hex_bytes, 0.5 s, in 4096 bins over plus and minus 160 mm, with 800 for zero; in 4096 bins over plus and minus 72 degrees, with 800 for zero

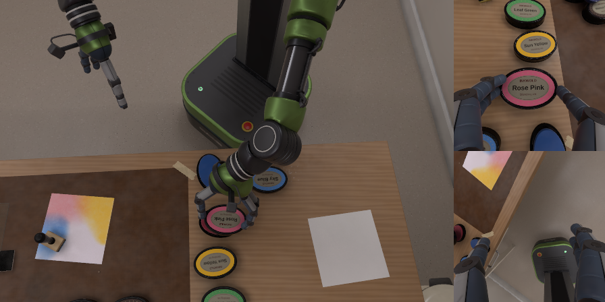R -269 700 430, -4 96 -29, -62 20 76, 126, tips 0 -75 146, 12 74 147, -12 74 147. L -2 810 151, -11 87 -49, -99 -5 13, 84, tips 0 52 145, 12 -45 147, -12 -54 146. Camera 860, 0 93 36, 100 0 0

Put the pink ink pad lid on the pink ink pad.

8008018008008008000008008008008008008008008008007DF80C82C80080080073D800800800800800800800800800
